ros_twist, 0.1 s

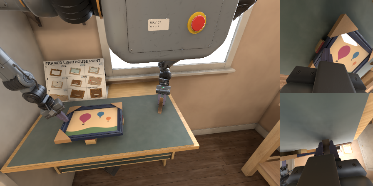R 254 -116 37, -71 33 -63, -43 -90 0, 22. L 176 457 79, 16 -27 -95, 33 -89 31, 0. Base. Camera -423 144 598, 82 -14 -55, -18 -98 -2

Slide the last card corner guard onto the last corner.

right_twist: {linear: {x: 0.000, y: 0.000, z: 0.000}, angular: {x: 0.00, y: 0.00, z: 0.00}}
right_gripper: {position: 0.020}
left_twist: {linear: {x: 0.000, y: 0.000, z: 0.000}, angular: {x: 0.00, y: 0.00, z: 0.00}}
left_gripper: {position: 0.002}
cmd_vel: {linear: {x: 0.000, y: 0.000}, angular: {z: 0.00}}
